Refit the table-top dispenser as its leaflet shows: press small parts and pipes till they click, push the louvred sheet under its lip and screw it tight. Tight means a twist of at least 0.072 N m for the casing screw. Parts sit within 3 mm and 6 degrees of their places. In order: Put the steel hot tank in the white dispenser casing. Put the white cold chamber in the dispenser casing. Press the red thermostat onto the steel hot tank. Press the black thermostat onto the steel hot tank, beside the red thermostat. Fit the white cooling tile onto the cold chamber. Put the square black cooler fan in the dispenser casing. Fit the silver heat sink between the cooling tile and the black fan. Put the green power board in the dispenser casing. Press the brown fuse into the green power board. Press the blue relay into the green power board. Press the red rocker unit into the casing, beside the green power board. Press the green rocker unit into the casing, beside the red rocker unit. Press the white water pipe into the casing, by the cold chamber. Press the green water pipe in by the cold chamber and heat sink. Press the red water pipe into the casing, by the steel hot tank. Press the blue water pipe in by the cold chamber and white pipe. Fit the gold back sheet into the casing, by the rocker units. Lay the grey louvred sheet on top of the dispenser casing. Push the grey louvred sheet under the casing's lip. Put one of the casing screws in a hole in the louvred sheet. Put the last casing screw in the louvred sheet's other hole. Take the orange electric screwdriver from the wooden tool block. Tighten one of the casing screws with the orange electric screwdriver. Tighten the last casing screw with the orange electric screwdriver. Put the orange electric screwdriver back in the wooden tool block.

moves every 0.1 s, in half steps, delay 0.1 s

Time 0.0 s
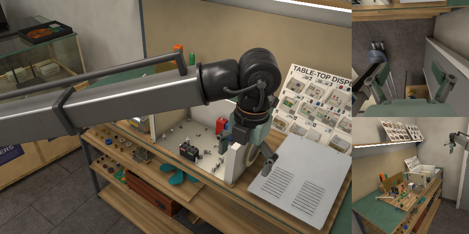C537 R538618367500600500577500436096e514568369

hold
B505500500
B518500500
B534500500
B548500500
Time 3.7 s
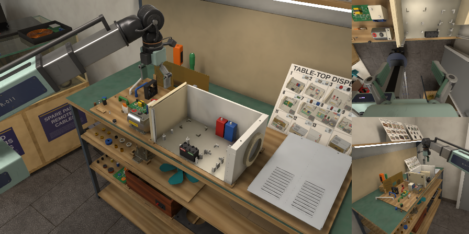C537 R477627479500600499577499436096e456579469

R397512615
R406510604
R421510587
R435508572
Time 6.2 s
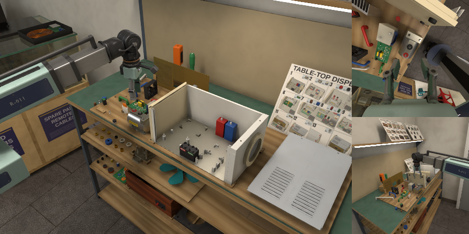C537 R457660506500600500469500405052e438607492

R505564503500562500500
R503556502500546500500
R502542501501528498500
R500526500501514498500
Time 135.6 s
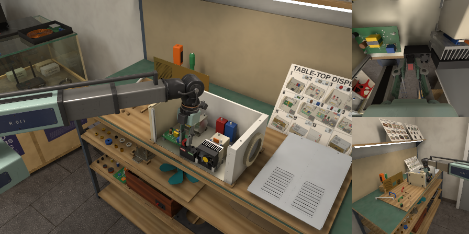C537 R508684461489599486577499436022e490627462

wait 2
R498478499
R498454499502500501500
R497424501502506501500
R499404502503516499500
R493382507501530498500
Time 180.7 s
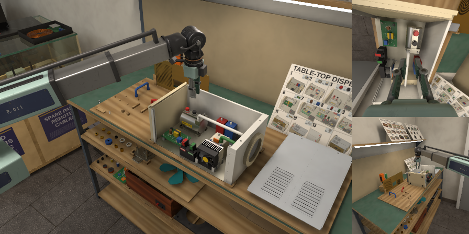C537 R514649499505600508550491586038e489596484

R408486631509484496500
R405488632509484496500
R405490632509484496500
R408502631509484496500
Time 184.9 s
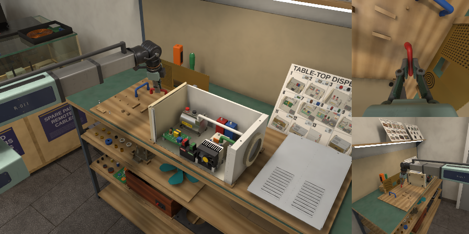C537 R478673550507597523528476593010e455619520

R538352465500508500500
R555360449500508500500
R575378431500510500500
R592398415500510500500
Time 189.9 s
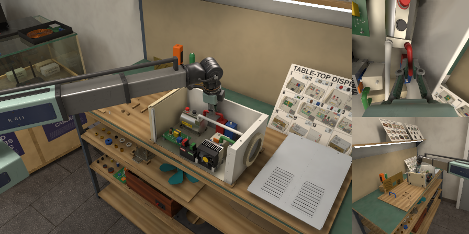C537 R538674494511597522542475587010e508620473

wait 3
R499500502
R499498502
hold
hold
R500496500
hold
hold
R500500500500500500500
hold
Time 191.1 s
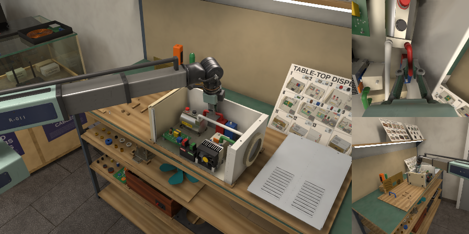C537 R538674494511597522542475587010e507620473

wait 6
R500500500500500500510
R500500500500500500508
hold
hold
hold
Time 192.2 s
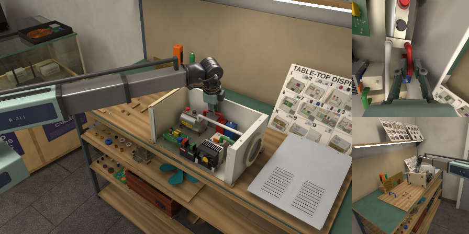C537 R538674494511597522542475587018e508620473

hold
R500480500
R500458500499500502500
R499428502499504502500
R497410501497510501500
R494388506497520501500
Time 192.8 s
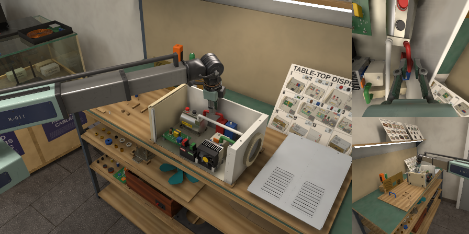C537 R538667494511597522543476587018e508612474

R485374512496530502500
R471366529495538504500
R452372548495544504500
R429404574495550504500
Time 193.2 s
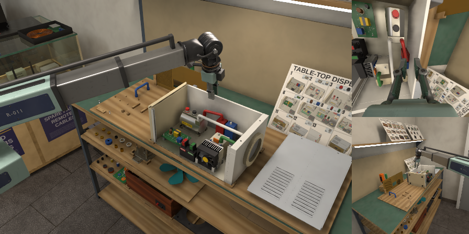C537 R535647497513598518557478579018e503593479

R410442593494554506500
R398486606496558507500
R393518610496560507520
R393540610496562507500
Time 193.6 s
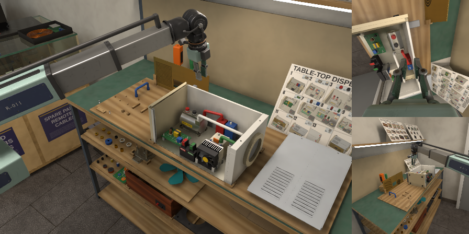C537 R523638509514598512576482562018e493587492

R394554608495564509500
R395558607496566510500
R396562605498568511500
R396562605499568509500
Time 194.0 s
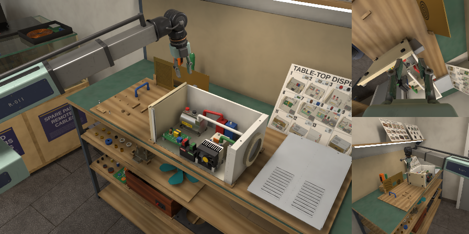C537 R504646529513599503595487527038e475595515

R395562607499566509500
R395562607501566510500
R395562607501564510500
R395560607502562508500
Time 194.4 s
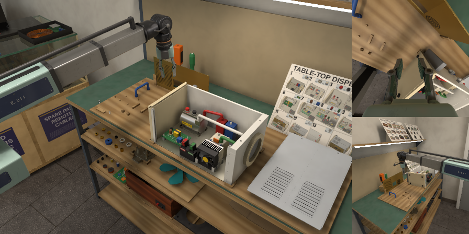C537 R487656546508600499599492490038e462604532

R396562608502558508500
R398562606503554507500
R400564603505550508500
R407564595504544505500
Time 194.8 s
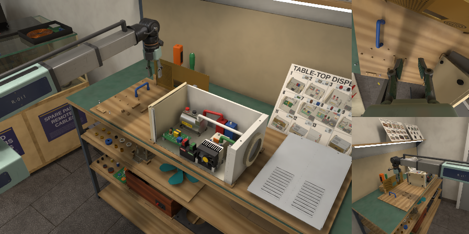C537 R470666563503600498591496459038e450612547

R415560586504536505500
R431556570502528504500
R447550556502520504500
R465542537
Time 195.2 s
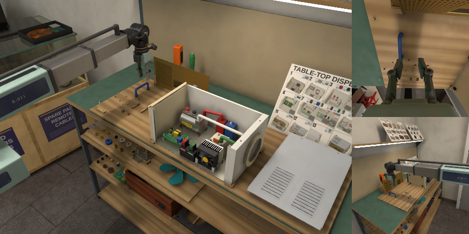C537 R457675576501600499582499443038e442619556

R478534521502508501500
R489520510
hold
hold
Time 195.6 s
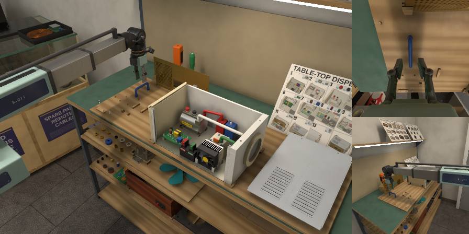C537 R453681581500600500578500438038e438624560

R500502500
hold
hold
R503522499
R504542498500502500500
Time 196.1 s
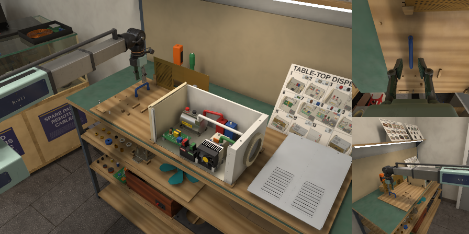C537 R453682581500600500578500438038e438625560

R503554499
R503550499
R500532500
R500518500
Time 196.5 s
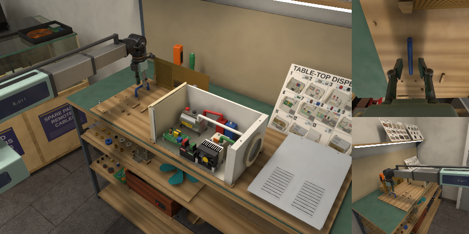C537 R453689581500600500578500437038e439631560

hold
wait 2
R500500500500500500462
hold
hold
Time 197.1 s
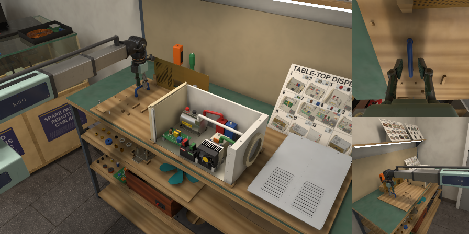C537 R453691581500600500578500437038e439633560

hold
hold
hold
R500490500
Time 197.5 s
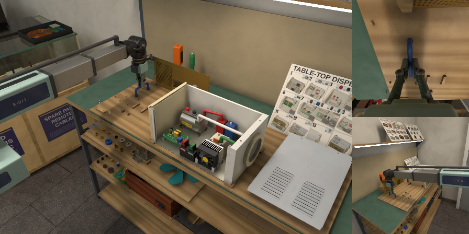C537 R453691581500600500578500437010e439633560

R501470498
R503444495
R509418489
R522400476
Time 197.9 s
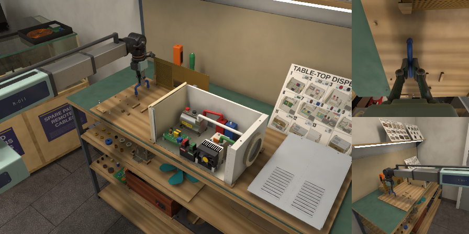C537 R453686580500600500578500437010e439629560

R541386457
R560386433
R576392415
R588404399
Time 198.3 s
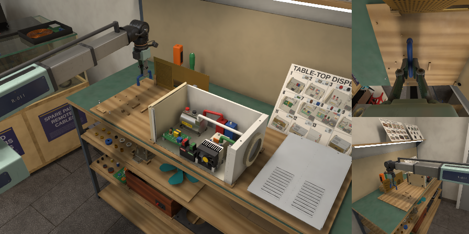C537 R462666571500600500578500437010e446611552

R596416392
R600428386
R604434383
R605440382
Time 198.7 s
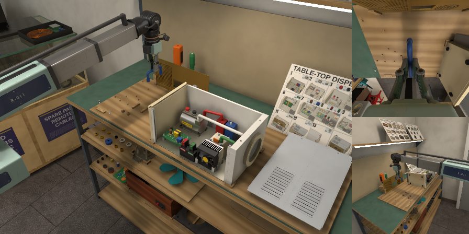C537 R478653553500600500578500437010e460599536

R606442380
R606442380
R606442380
R606442380
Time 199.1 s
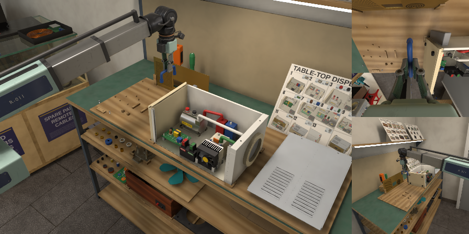C537 R495643534500600500578500437010e475591519

R606442380
R606442380
R606442380
R606444380
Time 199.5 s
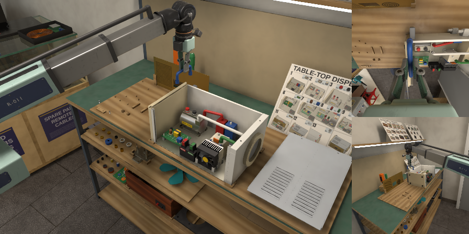C537 R510635517500600500578500437010e487585506

R608444381
R609452379
R610466377
R606496380
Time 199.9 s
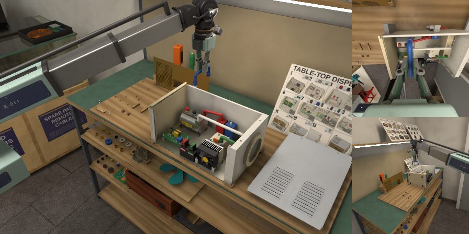C537 R530626495500600500578500437010e507575486

R602532384
R586576402
R567618426
R543640453498502499500
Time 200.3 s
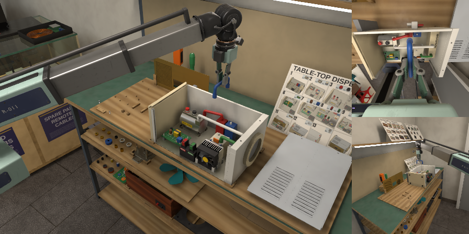C537 R545635478500600500578500437010e521583471

R523644474
R509632489
R503612495
R501588498
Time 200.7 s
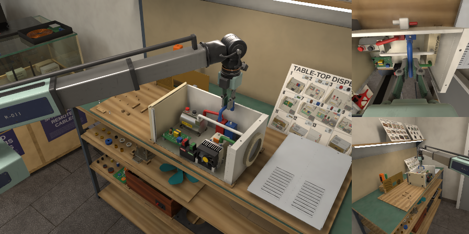C537 R548657475500600500577500436010e524603468

R500564500
R500540500
hold
R500508500
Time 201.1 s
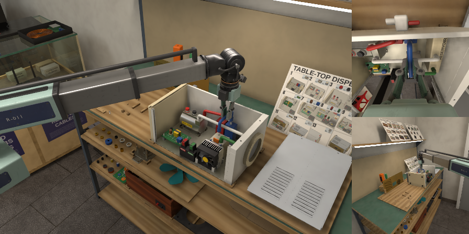C537 R548665475500600500577499436010e523610468

hold
hold
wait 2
R500502500
R500506500
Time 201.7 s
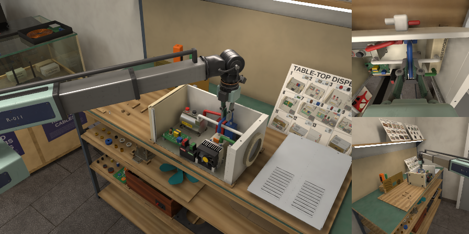C537 R548666475500600500577499436010e523610468

R500508500
R500510500
R500512500
R500512500
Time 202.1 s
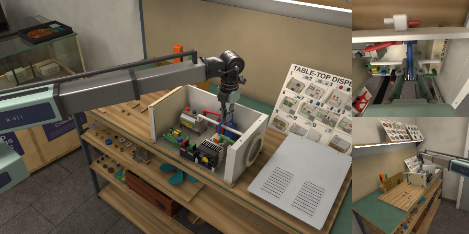C537 R548667475500600500577499436010e523612468

R500512500
R500512500
R500510500
R500510500
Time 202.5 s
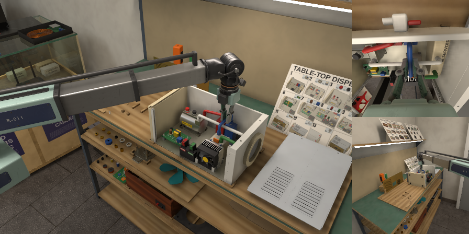C537 R548669475500600500577499436010e523614468

R500508500
R500508500
R500510500
R500512500
R500514500
R500516500
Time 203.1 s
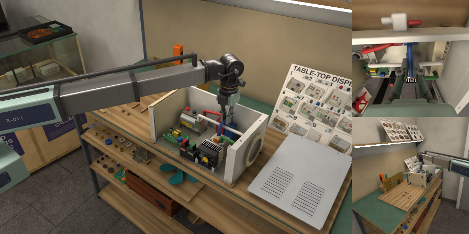C537 R548670475501600500577499436010e523614468

R500520500
R500522500
R500522500
R500524500
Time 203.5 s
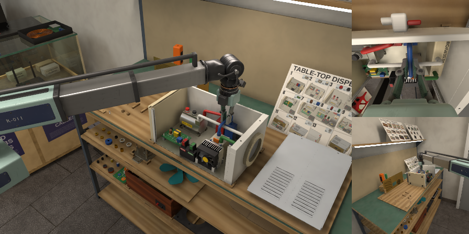C537 R548670475501600500577499436010e524614468

R500526500
R500530500
R503504502
R502504501
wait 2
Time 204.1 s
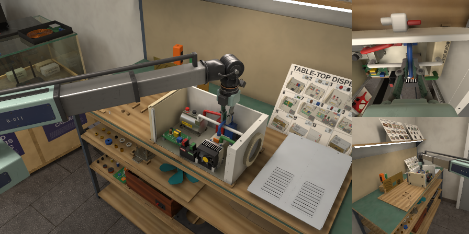C537 R548670475501600500577499436010e524614468

hold
hold
R497500501
R497498501
hold
hold
R500496500
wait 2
R497494501502500501510
R497494501502500501508
hold
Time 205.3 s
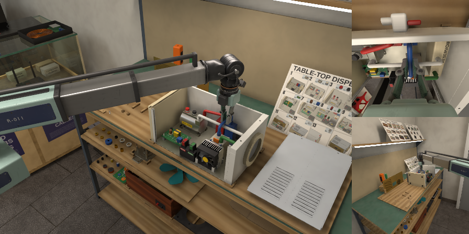C537 R548670475501600500577499436010e523614468

hold
hold
hold
hold
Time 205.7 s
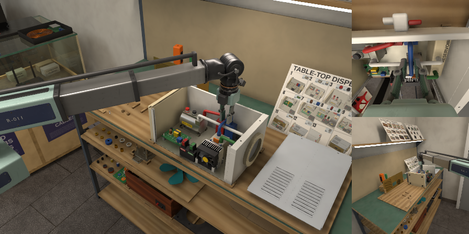C537 R547669475500600500577500436018e523613468

hold
R501482498
R502460501
R498432508500506500500
R493414519500514500500
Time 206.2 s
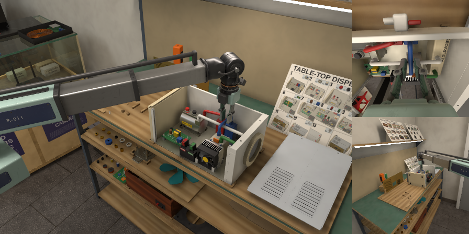C537 R548665475500600500577500436018e523609468

R481404547500528500500
R467404576499538502500
R454420610499550502500
R446442631500558500510
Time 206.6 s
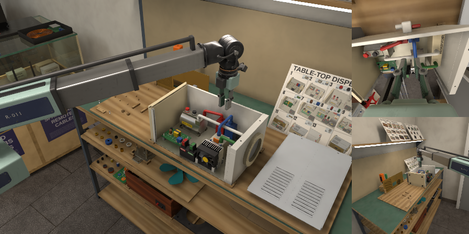C537 R545652480500600500569500427018e521599473

R439466646500564500500
R436484651500568500500
R435496652500572500500
R435502652500576500500
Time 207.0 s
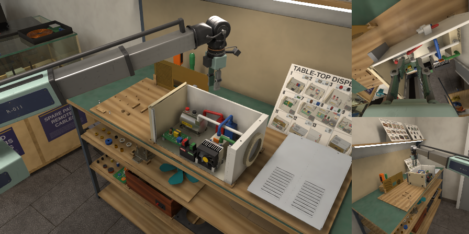C537 R535645506500600500536500407028e511592498

R435504652500578500500
R434506654500578500500
R436506655502576501500
R435506652502574501500
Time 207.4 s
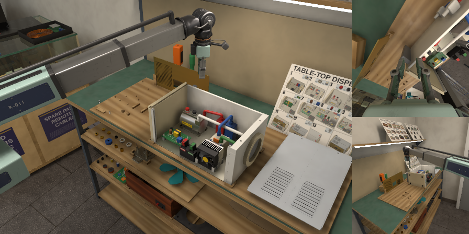C537 R524645530500600499494499400028e502592521

R435508652502570501500
R436510651500566500500
R439514641500556500500
R445516628500548500500
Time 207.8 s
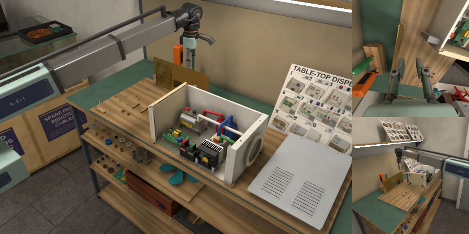C537 R514647555500600499456499410028e493594543

R456520607501536498500
R463522587503526499500
R475524560502516501500
R485524536502510501500
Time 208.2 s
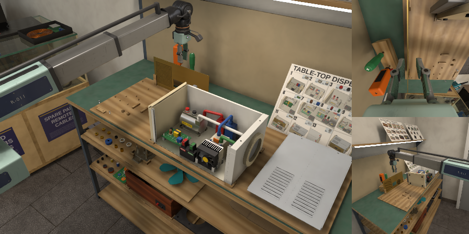C537 R506650573500600500439500421028e488597557

R492518516
hold
hold
hold
